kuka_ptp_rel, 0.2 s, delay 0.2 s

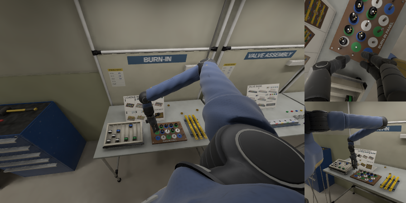R joints 89 56 -118 119 -76 -18 -18, 567 -400 113, -3 -18 -98, -99 14 0, 28, tips 0 -26 177, 15 25 178, -15 25 179. Torso joints 926. Base. Camera 125 -60 891, 62 -45 -64, -59 -81 0

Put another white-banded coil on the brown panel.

PTP_REL {A1 0.62, A2 -6.57, A3 0.66, A4 -2.08, A5 -3.07, A6 2.49, A7 5.37}
GRIP(27.5)
SET_torso({t1 -6.4})
